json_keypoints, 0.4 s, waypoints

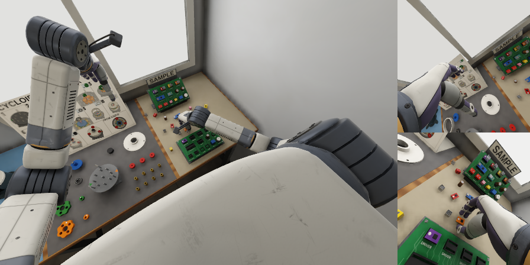R 507 -207 23, 0 0 -100, 100 7 0, 26, tips 15 26 124, 24 67 125, 6 67 125, -10 41 66, -21 39 60. L 610 19 335, 0 0 -100, -100 0 0, 96, tips 15 12 123, 21 -106 124, 4 -106 125, -13 -107 122, -28 -104 102. Base. Camera 107 -36 690, 44 -27 -86, -53 -85 0
{"right": {"points": [507.5, -206.1, 142.7, 484.2, -208.1, 22.8, 529.9, -205.1, 22.6], "thumb": [15.3, 26.4, 124.2], "index": [23.5, 67.3, 125.2], "middle": [6.0, 67.0, 125.5], "ring": [-10.0, 40.5, 65.7], "little": [-21.3, 39.1, 59.7]}, "left": {"points": [609.6, 18.7, 455.2, 551.6, 18.6, 335.2, 667.6, 18.7, 335.2], "thumb": [15.0, 12.0, 123.1], "index": [21.1, -105.6, 124.2], "middle": [4.0, -106.2, 125.3], "ring": [-12.6, -106.9, 121.5], "little": [-28.2, -104.4, 102.2]}, "base": [0.0, 0.0, 0.000]}

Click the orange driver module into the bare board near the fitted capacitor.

{"right": {"points": [507.4, -206.3, 135.5, 484.2, -208.4, 15.6, 529.8, -205.4, 15.4], "thumb": [15.2, 26.6, 124.4], "index": [23.5, 67.4, 125.1], "middle": [6.0, 66.9, 125.2], "ring": [-10.0, 40.6, 65.8], "little": [-20.5, 39.1, 58.9]}, "left": {"points": [609.6, 18.6, 455.1, 551.6, 18.6, 335.1, 667.6, 18.6, 335.1]}}
